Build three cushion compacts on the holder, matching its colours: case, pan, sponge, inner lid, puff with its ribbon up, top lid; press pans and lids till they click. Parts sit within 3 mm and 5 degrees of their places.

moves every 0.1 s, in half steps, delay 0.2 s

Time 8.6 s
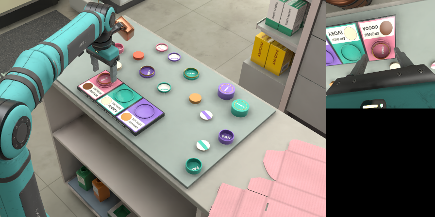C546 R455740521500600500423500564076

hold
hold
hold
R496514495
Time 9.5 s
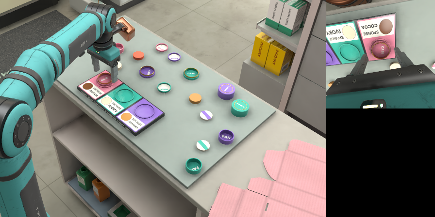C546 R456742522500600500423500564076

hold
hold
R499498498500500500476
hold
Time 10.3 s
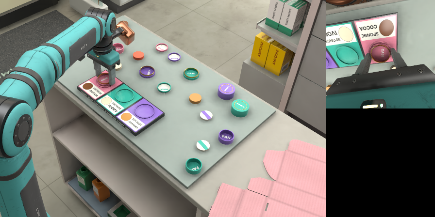C546 R455745522500600500423500564056

R500476497
R499474496
R499476493
R499488493
R499498496
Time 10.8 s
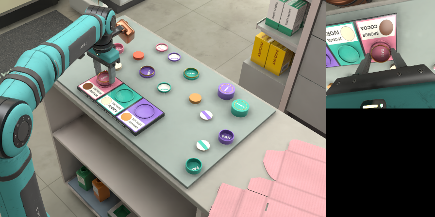C546 R456743522500600500423500564056

R500506497
hold
R500504497
hold
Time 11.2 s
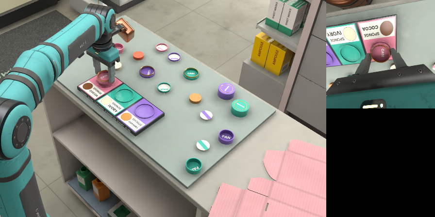C546 R455742521500600500423500564056

hold
hold
R500502500
R501506502
R501508502
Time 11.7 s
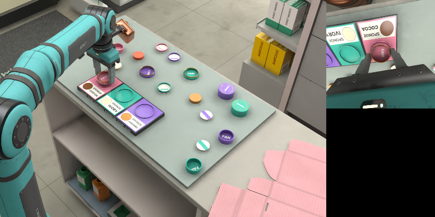C546 R455743521500600500423500564056

R500510500
hold
R500504497
hold
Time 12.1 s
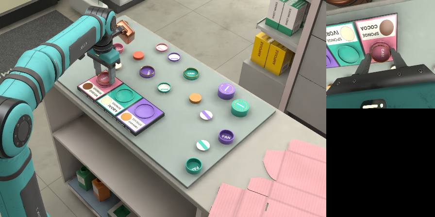C546 R456744522500600500423500564056

hold
hold
R499498498502500499511
hold
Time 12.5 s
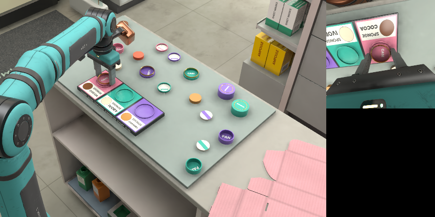C546 R456745522500600500423500564056

hold
hold
R500494497
R500480497
R503462503
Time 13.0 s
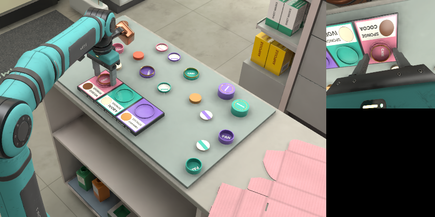C546 R455745522501600500423500564067

R506450532
R508448566
R512462602
R515476623
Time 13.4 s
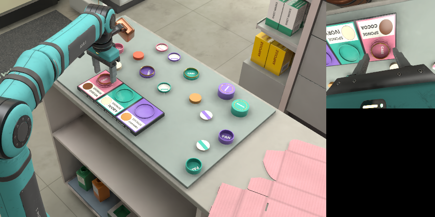C546 R456742522501600500423500564067

R515488633
R516494638
R518500636
R517506632
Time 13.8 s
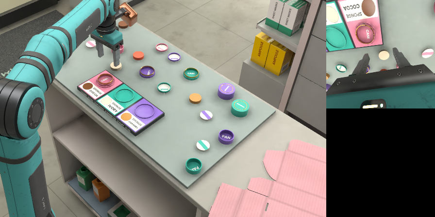C546 R458736540501600500424501564067

R517514616
R513522596
R508526566
R505526537
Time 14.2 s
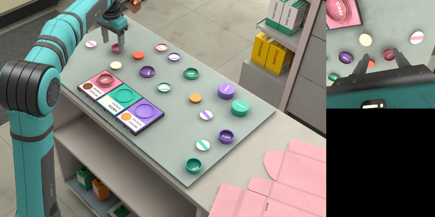C546 R460737561501600500423501564067

R503518516
R501510504
hold
hold
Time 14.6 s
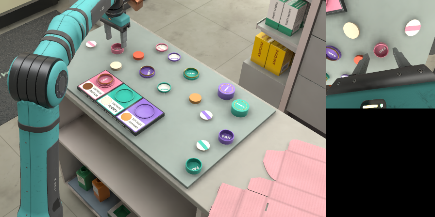C546 R462741569501600500423501564067

hold
hold
R502508499
R503520500
R503528500
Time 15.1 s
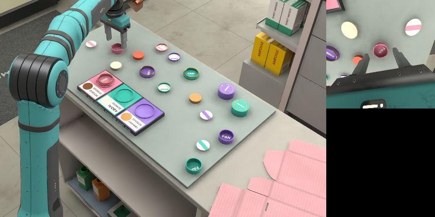C546 R462742570501600500423500564067

R502528499
hold
R500508497
hold
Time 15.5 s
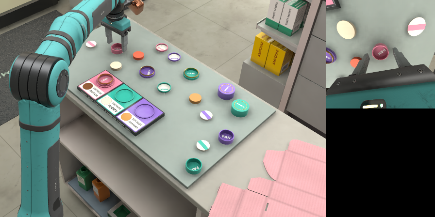C546 R462746570501600500423500564067

hold
R500498497500500500475
hold
hold
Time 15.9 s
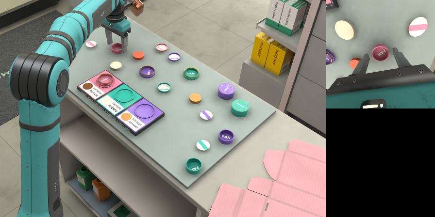C546 R462748570501600500423500564067

hold
R500486497
R500468497500500500495
R497448481
R494430453
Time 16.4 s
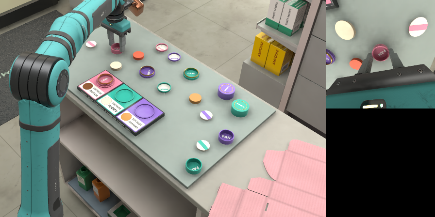C546 R462747570501600500423500564046

R489430418
R485442389
R483462371
R481480359
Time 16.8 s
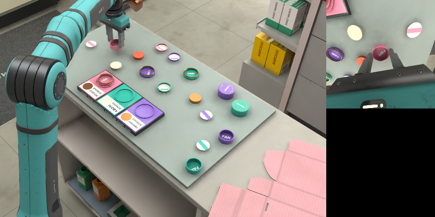C546 R462740567501600500423501564046

R480490355
R481496356
R482500366
R484504381
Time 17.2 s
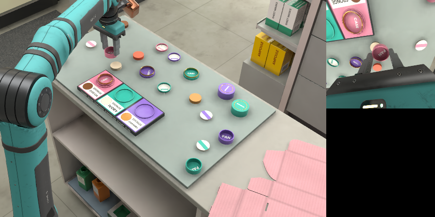C546 R458735545501600500424500564046

R487508407
R492512434
R495516460
R498518478
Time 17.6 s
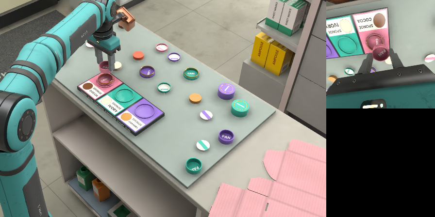C546 R456735526501600500423500564046

R499516490
hold
hold
hold
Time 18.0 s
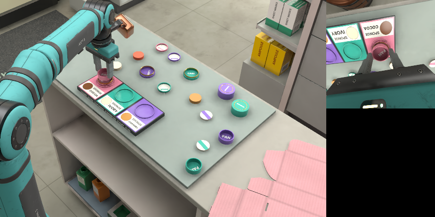C546 R455738521501600500423501564046

hold
R500500500
R500504500
R500510500
R500516500
R500516497
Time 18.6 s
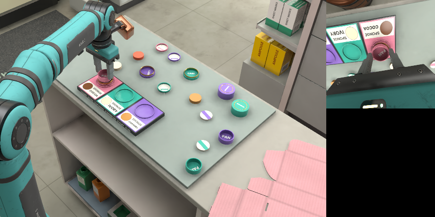C546 R455739521501600500423501564046

R500512497
R500508497
R500504497501500502511
hold
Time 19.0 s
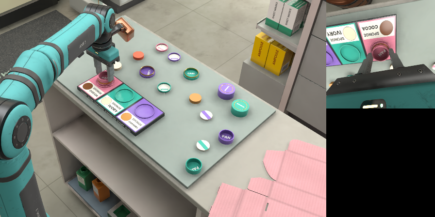C546 R455742521501600500423501564046

hold
R499498498500500500500
R499496498
R499486498
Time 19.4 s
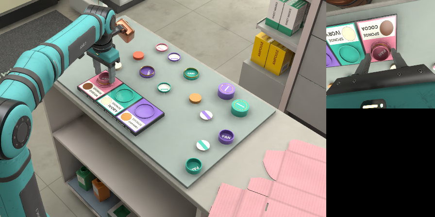C546 R455743521500600500423500564057

R500474497
R500474497
R499482496
hold
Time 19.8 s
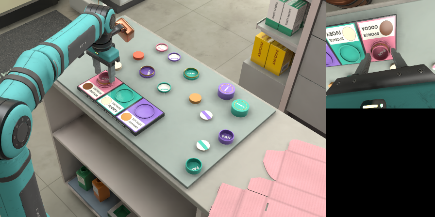C546 R455741521500600500423500564057

hold
R500496497500500500478
hold
hold
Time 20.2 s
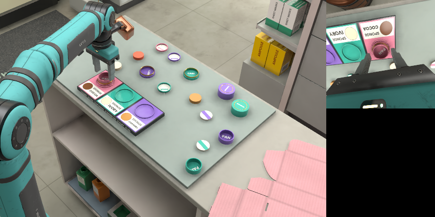C546 R455739521500600500423500564057

hold
R500502497
R500510497
R500518497
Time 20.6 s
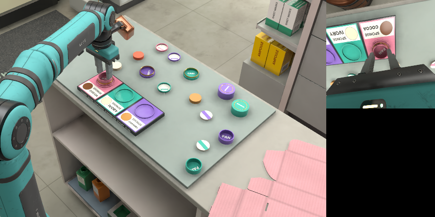C546 R455739521500600500423500564035

R500522497
R499524498
R499526498
R499530498
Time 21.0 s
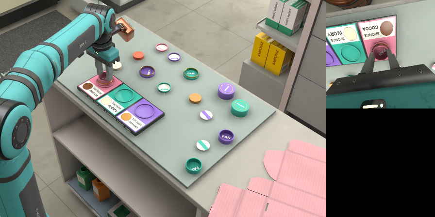C546 R455741521500600500423500564035

hold
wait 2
R499508498
R500488500
R501476510
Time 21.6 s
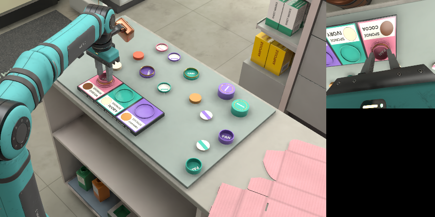C546 R455742521500600500423500564035

R502468524
R505468559
R509478592500500500523
R512490623
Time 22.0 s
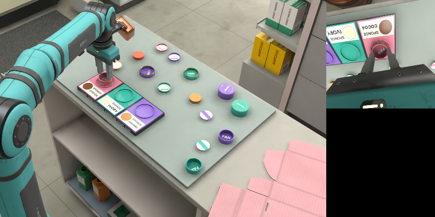C546 R456740523500600500423500564035

R514498637
R515498645
R515498645
R516498646
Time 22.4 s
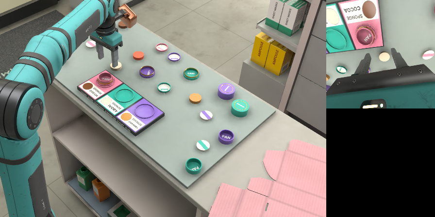C546 R457737536500600499424500564058

R515498647
R515498647
R515498647
R515498647
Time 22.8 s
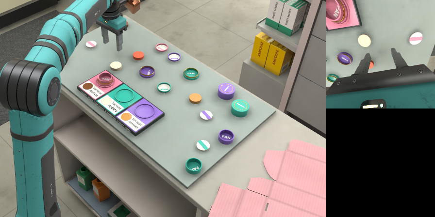C546 R460737562500600499423501564058

R516498646
R515502645
R515506639
R514516625
